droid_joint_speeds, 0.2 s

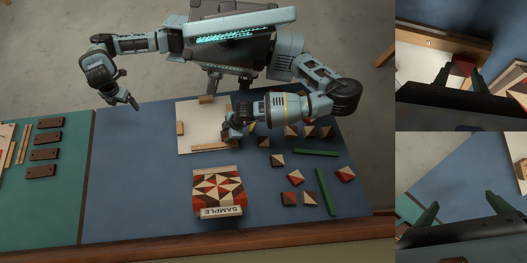R joints 142 67 -83 105 105 -112 42, 457 -382 171, -1 0 -100, 0 100 0, 110. L joints -29 145 68 121 104 -58 11, 445 77 56, 10 -28 -96, 94 35 -1, 47. Torso joints 311. Base. Camera 795 122 937, -35 -18 -92, -27 96 -9

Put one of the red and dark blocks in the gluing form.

[0.00, 0.00, 0.00, 0.00, 0.00, 0.00, 0.00, 0.00, -0.01, -0.02, -0.01, 0.00, -0.01, 0.02, -0.02, 0.44, 0.000, 0.000, 0.000, 0.00]
